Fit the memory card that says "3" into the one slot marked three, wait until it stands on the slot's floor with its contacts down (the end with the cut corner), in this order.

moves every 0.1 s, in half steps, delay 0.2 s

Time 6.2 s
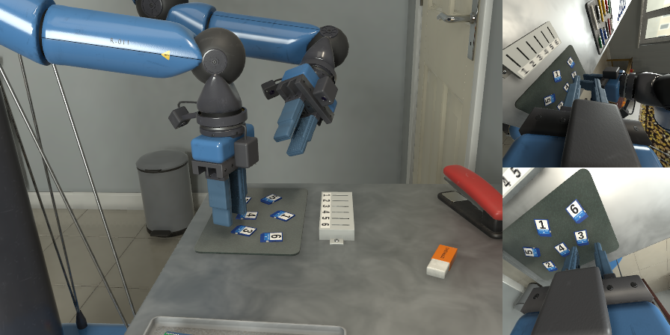C522 R489582408499600499452499412031e413498408 L512560421463550421445420476024e459507486

R500516500
R499508499
L500500500
hold
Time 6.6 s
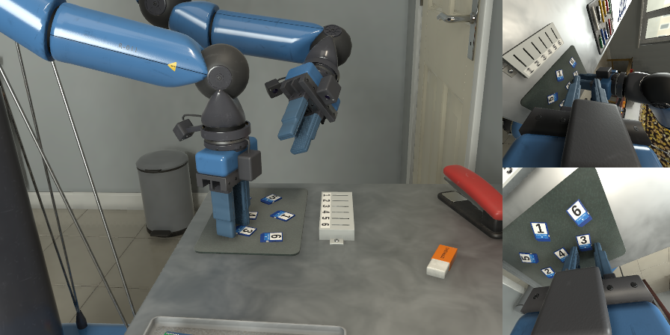C522 R489587408499600500452499412031e417494409 L513559422463550421445420476024e460507486

R500502500500500500469
hold
hold
hold
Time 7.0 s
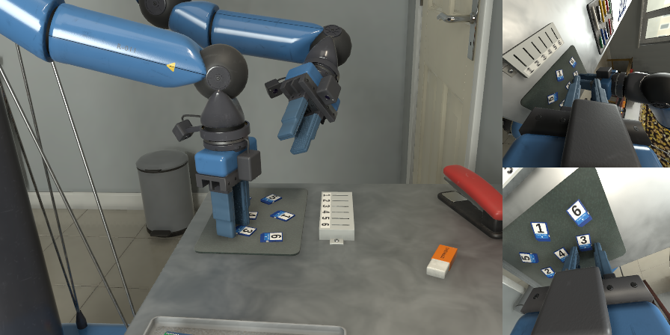C522 R489587408500600500452500412030e417495409 L513560422463550421445420476024e461507486

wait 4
L500500497
hold
hold
hold
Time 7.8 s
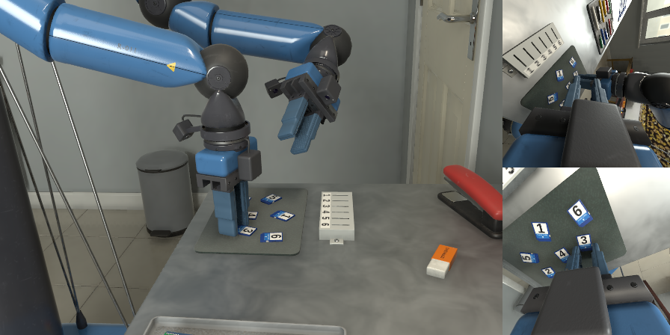C522 R489587408500600500452500412023e417495409 L513560422463550421445420476024e461507486

R501490499500498500500 L500502503
R504478501499494499500 L502502504
R509478503497486494500 L502502504
R509484505496478490500 L502504504
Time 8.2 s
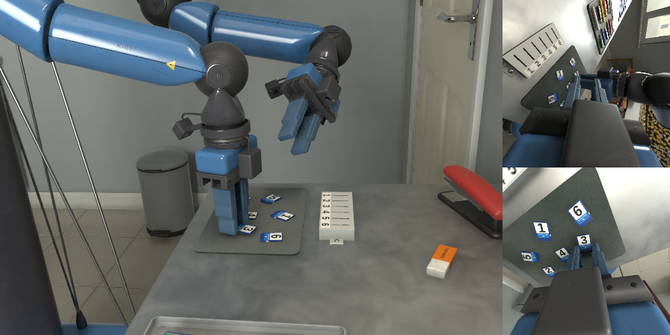C522 R490585408500600500453500412023e416495409 L513560422463550421445420475024e461507486

R513484507495474487500 L503504506
R514486508495470485500 L503504506
R517488508495468485500 L502506507500502500500
R517488508494468486500 L502506507
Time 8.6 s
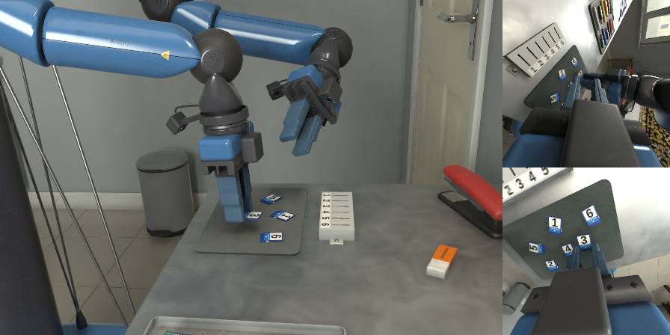C522 R492582409508600497469500405023e412498410 L514561423463550421445420476024e461506486

R519488509495468485500 L504506507
R517490511497470486500 L503508508
R517490511495470487500 L504506510
R519492512495468485500 L504506510
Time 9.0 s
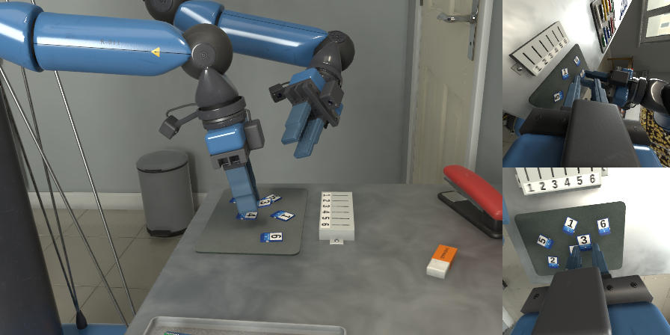C522 R496579411519598497491499400023e407501410 L514562425462550422445420476024e463506487

R519494512495468485500 L504508510
R519492512495470485500 L504508510
R519492512495470485500 L503508508
R519494512494468486500 L503508508
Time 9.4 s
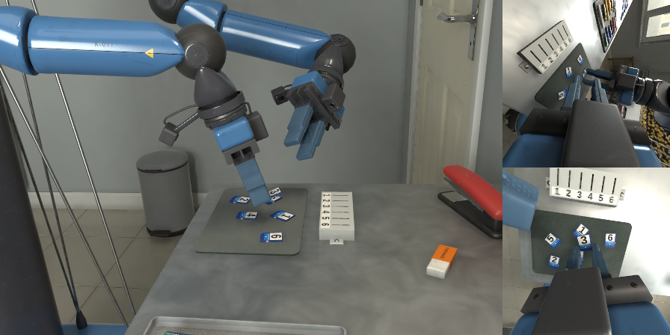C522 R500578414530595499515495401023e404503411 L516564427462550422445420476024e465505487

R520494514494468486500 L503508508
R520494514495468485500 L506506508
R517496514497470486500 L504506507
R517496514497470486500 L502504507
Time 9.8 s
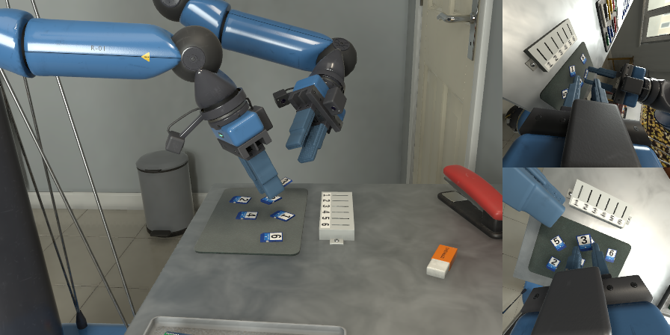C522 R505576417541591505540486409023e403504411 L516566429462549422445420476024e467504488

R519494512495468485500 L502506507
R519494512495468485500 L503506506
R517494514495470485500 L503504506
R517496514495470487500 L502502504
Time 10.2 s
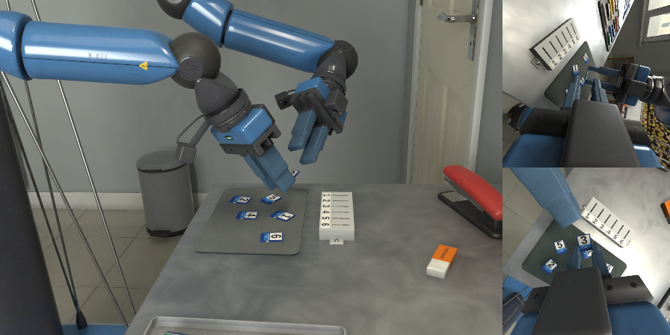C522 R509575420549586513559478422023e403504410 L517567431462550422445420476024e468503488

R516496512497474489500 L502502504
R512496511497478489500 L502502504
R509498508497482492500 L503502503
R506498506498488496500 L501502501
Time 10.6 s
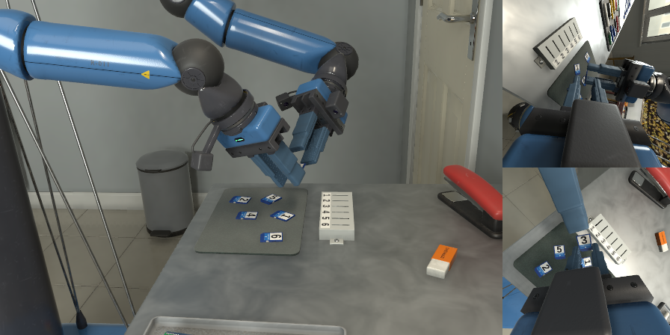C522 R513574423554582521571469437023e405503409 L518568432462550422445420476024e469502488

R503498503500494497500
hold
hold
hold
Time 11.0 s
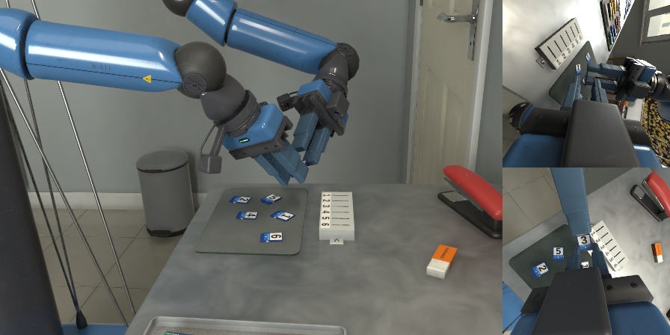C522 R514574424555580524575466443023e406502409 L518568432462550422445420476024e470502488

hold
L494506489
L490514479
L490514479
L492510482
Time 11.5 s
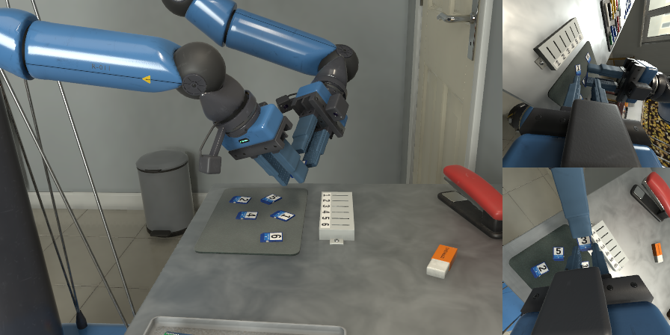C522 R514574424555580524575466443023e406502409 L517570430462550422445420476024e470502488

L496506490
hold
L500500500500498500500
L500500500500498500476
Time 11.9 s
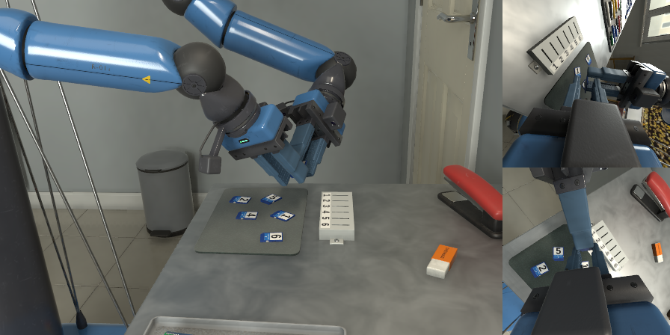C522 R514574424555580524575466443023e406502409 L516572427462550422445420476024e470502486

hold
hold
hold
hold
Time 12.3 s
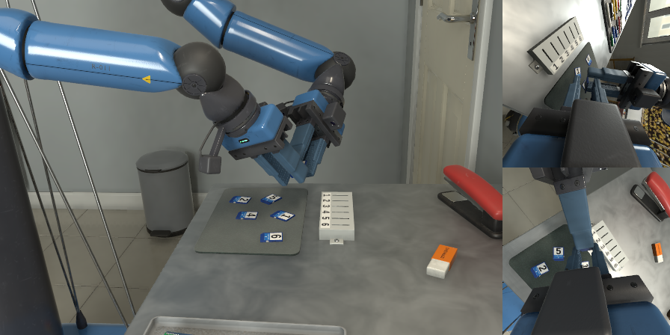C522 R514574424555580524575466443023e406502409 L516572427463550421445420476022e470502486

hold
hold
hold
R499498499500500500514
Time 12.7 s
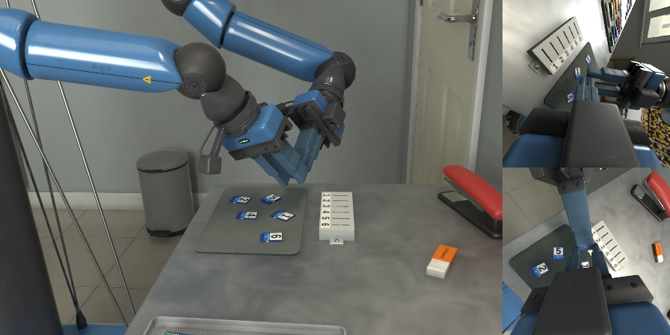C522 R514574424555580524575466443023e406502409 L516572427463549421445420476001e470502486

R499498499500500500513
hold
R500500500
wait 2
R496494499 L501496501501500501500
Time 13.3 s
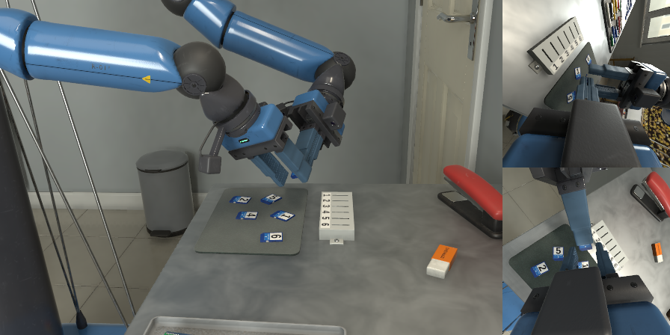C522 R514574424555580524575466443036e406502409 L516572427463550421445420476001e470502486

R487484493 L507490504506498500500
R480474486 L511488503513494498500
R474468478 L513492498518490498500
R471466470 L515494490523486497500
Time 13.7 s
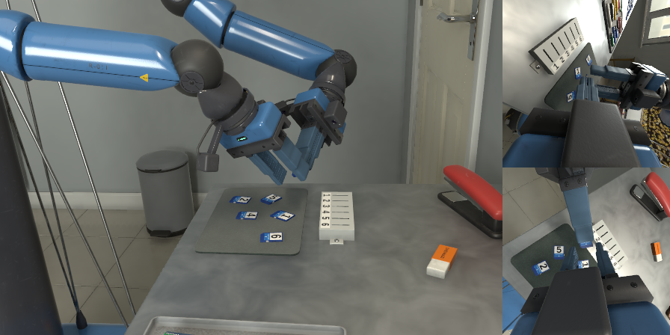C522 R513573423555580524575466443036e404504409 L517571428463551422445421474001e469502486

R471468467 L517496485527484498500
R472468465 L517498485530482498500
R474470464 L518500484530482498500
R478476468 L517502483528482496500
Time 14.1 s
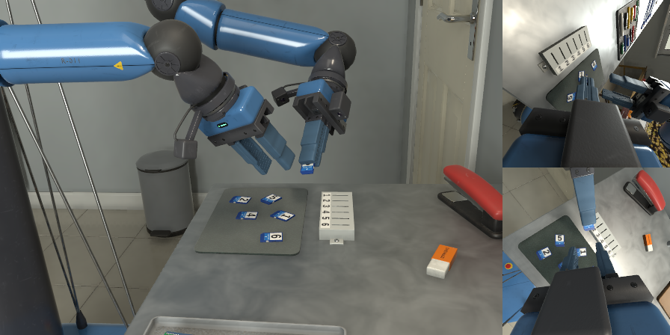C522 R507565417555580524575466443036e395508407 L520570426472565429448428455001e463505485

R484484476 L517502483530484495500
R490490485 L515504484531484496500
R496496493 L515504484530482498500
L514506486528482496500
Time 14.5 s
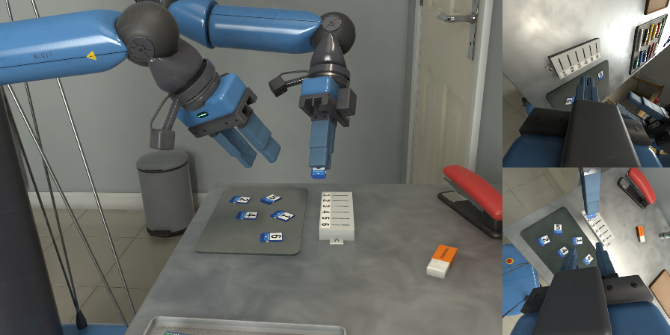C522 R502560410555580524575466443036e390510405 L524570422482580443453442433001e460506482

L514506486528484496500
L512506484530484498500
L511510486530482498500
L510512487530482498500
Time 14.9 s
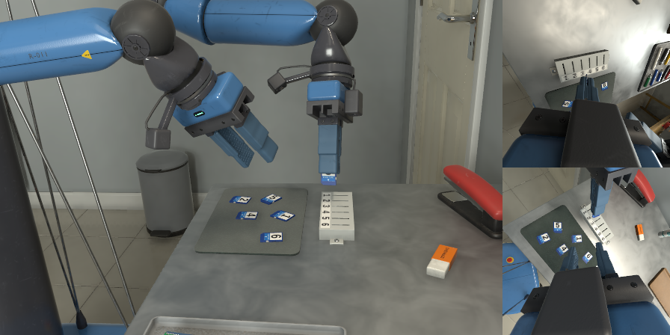C522 R501559409555580524575466443036e389510405 L527571419491592461462460416001e461505477

L508514488530484498500
L508514491528486496500
L507512496523488497500
L504512498516490498500
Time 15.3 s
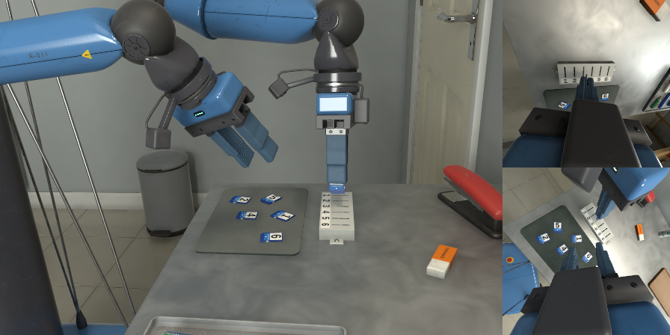C522 R501559409555580524575466443036e389510405 L529574416497598482474482405001e465500469

L500514500510494498500
R499498501 L500510500
L500504500
L500500500500500500500
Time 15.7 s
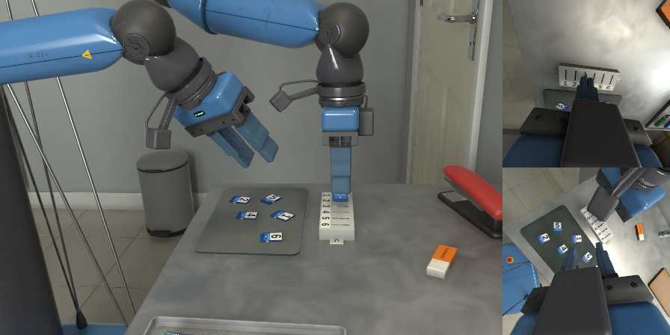C522 R501559409555580524575466443036e389510405 L530577415499600495481495402001e468496463

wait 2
L500500500
L499502501
L499504504
L500506503
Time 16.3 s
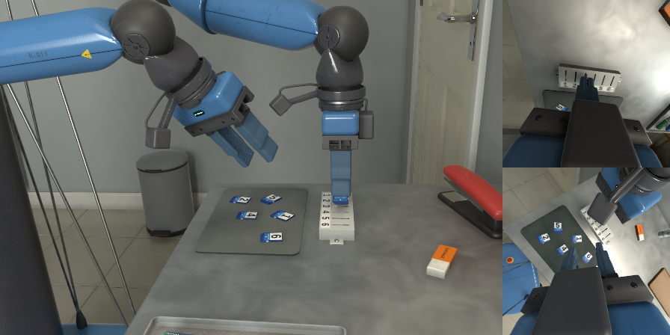C522 R501559409555580524575466443036e389510405 L530578415500600495481495402001e469496462

L500504500
L500502497
L498504496
L498502496
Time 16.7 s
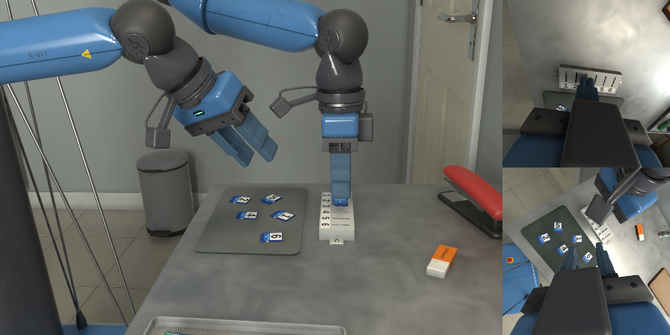C522 R501559409555580524575466443036e389510405 L530579415499600495481495402001e469496463

L498502496
L500504497500500500500
L500506497
L499508499
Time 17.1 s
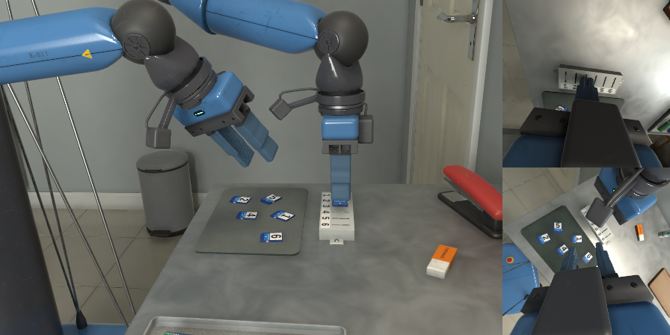C522 R501559409555580524575466443036e389510405 L530580415500600496481496402001e469495462

L500510500
L500510500
L500506500
hold
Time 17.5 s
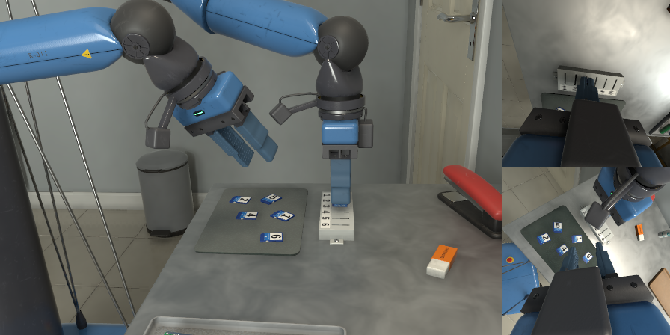C522 R501559409555580524575466443036e389510405 L530582415500600496481496402001e470495461

hold
hold
L500504500500500500514
L500504500500500500513
hold
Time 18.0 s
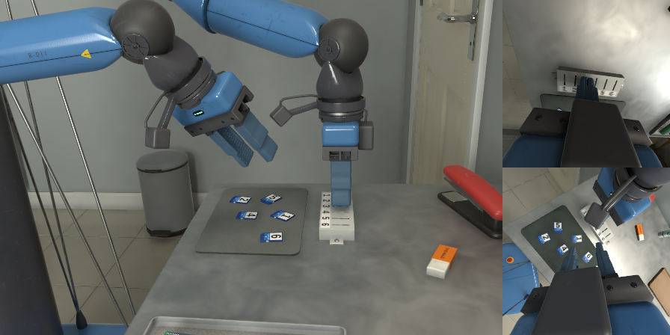C522 R501559409555580524575466443036e389510405 L531582415500600496481496402001e471494461

hold
hold
hold
L499490501500500500526
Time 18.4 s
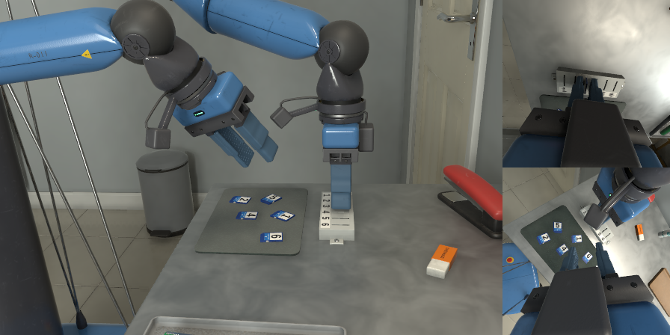C522 R501559409555580524575466443036e389510405 L531583415499600496481496402014e471494461

L499474501
L500456500
L500444500
L500438500
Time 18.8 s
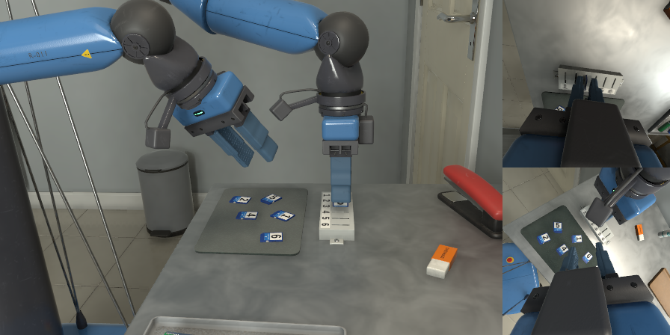C522 R501559409555580524575466443036e389510405 L531580415500600496481496402014e470495462

L499434499
L499442499
L500456500
L499472501
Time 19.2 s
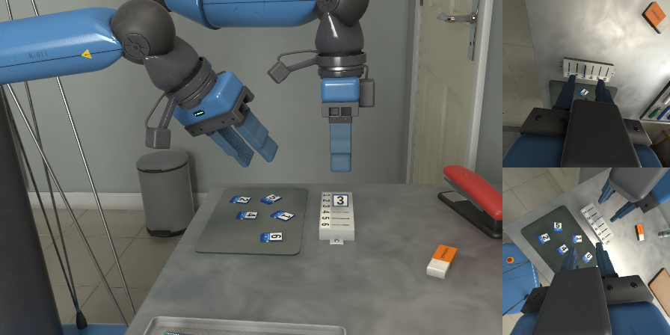C522 R501559409555580524575466443036e389510405 L531565415500600496481496402040e466498464

L500488500
hold
hold
hold
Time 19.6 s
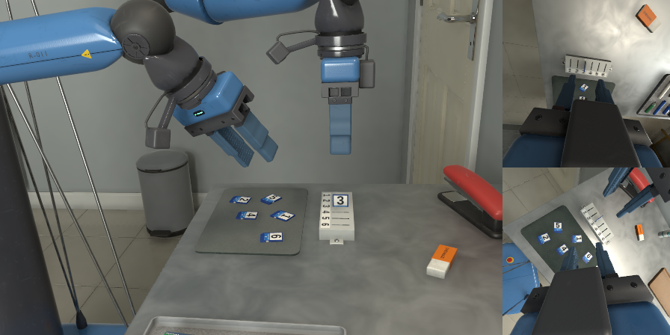C522 R501559409555580524575466443036e389510405 L530560415499600496481496402040e466499464

hold
hold
hold
hold
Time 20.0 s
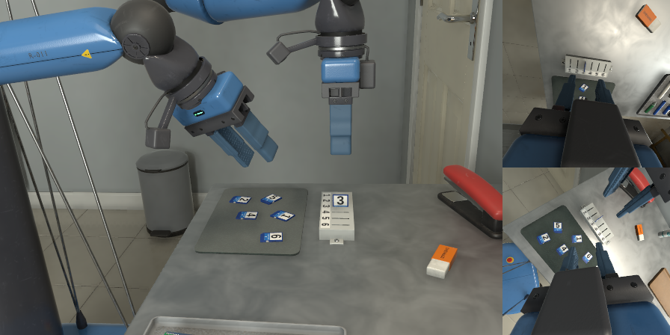C522 R501559409555580524575466443036e389510405 L531560415499600496481496402040e466498464

hold
hold
hold
hold
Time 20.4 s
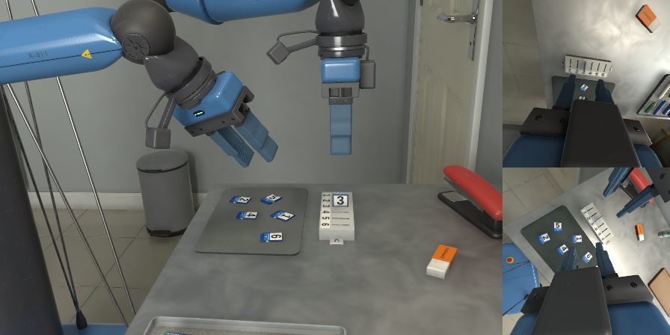C522 R501559409555580524575466443036e389510405 L531560415499600496481496402040e466498464

hold
hold
hold
hold
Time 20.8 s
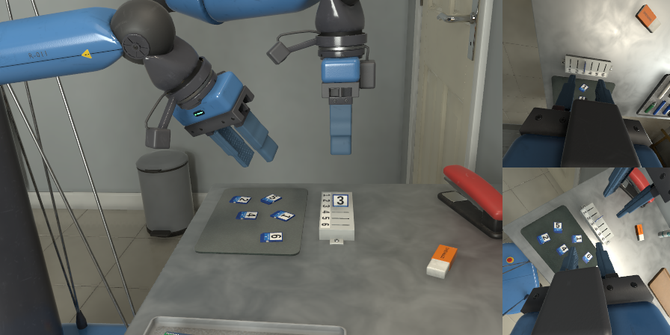C522 R501559409555580524575466443036e389510405 L531560415499600496481496402040e466498464

hold
hold
hold
hold
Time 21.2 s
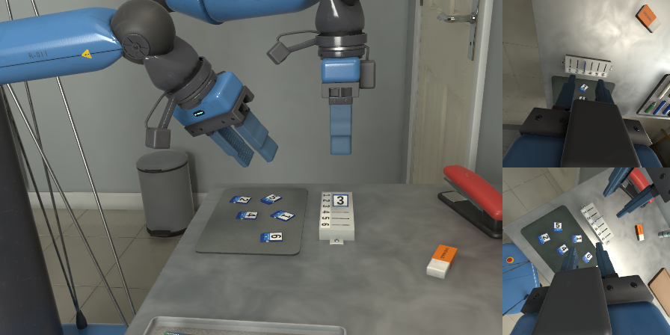C522 R501559409555580524575466443036e389510405 L531560415499600496481496402040e466498464

done
